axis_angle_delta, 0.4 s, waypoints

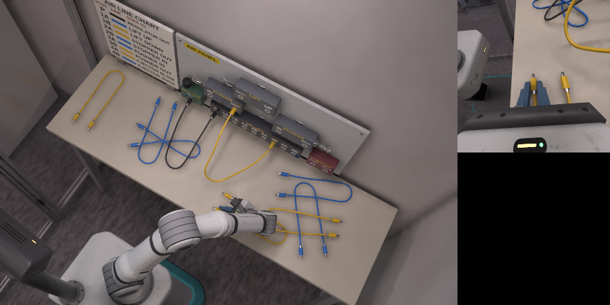R 428 -143 876, -3 72 -70, 100 3 -1, 13. Base. Camera 12 -357 2536, 35 17 -92, 53 -85 4

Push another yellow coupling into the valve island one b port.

position: 1.4 -0.8 5.2; rotation: -0.07 0.00 -1.00 0.5; gripper: 0.0
base: 0.1 0.0 0.0
